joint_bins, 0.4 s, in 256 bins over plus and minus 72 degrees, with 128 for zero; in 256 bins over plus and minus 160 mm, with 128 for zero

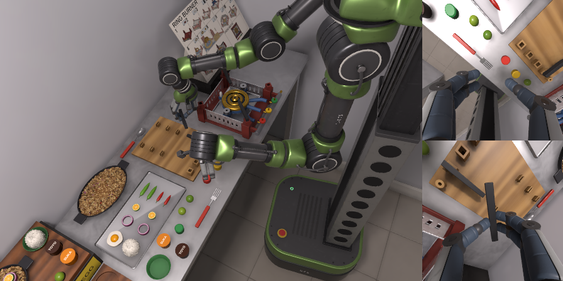R joints -28 39 49 -3 -113 -9, 612 59 978, 21 16 -96, 78 56 26, 5, tips 0 -11 144, 12 11 146, -12 11 146. L joints 21 -5 116 41 -101 108, 431 282 1012, 0 0 -100, 47 -88 0, 43, tips 0 31 145, 12 -30 147, -12 -30 147. Torso joints 786. Base. Camera 134 847 2011, 26 -54 -80, -95 -31 -9

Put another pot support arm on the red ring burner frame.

128 115 154 95 129 59 0 128 128 128 128 128 128 128 128 128 128 128 128 128 128 128 87 128 128 128 128 128 128 128 128 128 128 128 128 128
